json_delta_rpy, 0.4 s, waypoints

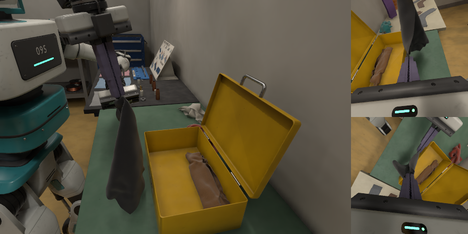R 394 -155 344, 18 4 -98, 72 67 16, 2. L 390 -47 164, 37 -75 -56, -92 -37 -11, 2. Base. Camera 521 -600 511, 2 89 -46, 100 -1 3

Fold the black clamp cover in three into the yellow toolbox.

{"right": {"position": {"x": 9.0, "y": -38.7, "z": -9.4}, "rotation": {"roll": -3.1, "pitch": -1.3, "yaw": 14.4}, "grip": 0.00}, "left": {"position": {"x": 1.1, "y": -1.0, "z": 21.8}, "rotation": {"roll": 12.3, "pitch": 4.6, "yaw": -1.1}, "grip": 0.00}}
